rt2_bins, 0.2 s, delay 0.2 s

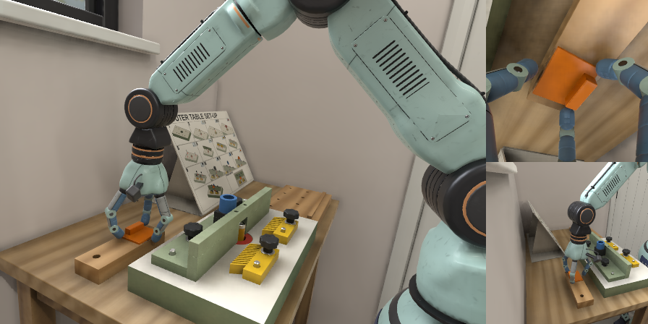R 520 15 16, 8 0 -100, 99 -10 8, 64, tips 0 -40 147, 35 20 147, -35 20 147. Base. Camera 167 481 312, 29 -93 -23, -94 -32 10

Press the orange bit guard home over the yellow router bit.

0 128 128 128 128 128 128 157 128 132 128 125 126 128 131 126 128 128 128 128
